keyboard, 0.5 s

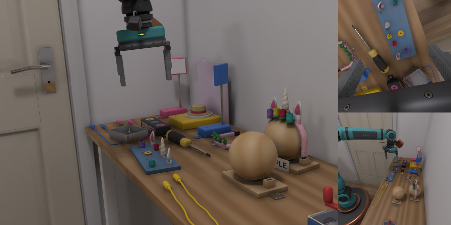R -66 143 1008, 5 100 -2, -98 4 -19, 102. Base. Camera 352, -1 23 97, 100 6 0

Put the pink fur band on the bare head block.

> d36 f25 w14 k1 q20 l1 x1
